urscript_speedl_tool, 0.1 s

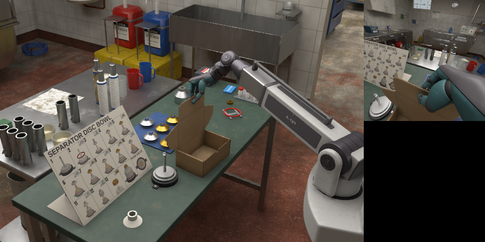R 51 798 1530, -27 86 -42, -84 0 54, 0, tips 15 39 122, 21 54 121, 4 53 123, -13 52 119, -28 50 106. Base. Camera 1077, 1 51 86, 100 -1 0

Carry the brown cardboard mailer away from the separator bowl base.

speedl(in_tool([0.000, 0.000, 0.000, 0.00, 0.00, 0.00]), a=5)
rq_move(255)
set_thumb([0.000, 0.000, 0.000])
set_index([0.000, 0.000, 0.000])
set_middle([0.000, 0.000, 0.000])
set_ring([0.000, 0.000, 0.000])
set_little([0.000, 0.000, 0.000])
set_base([0.000, 0.000, 0.00])
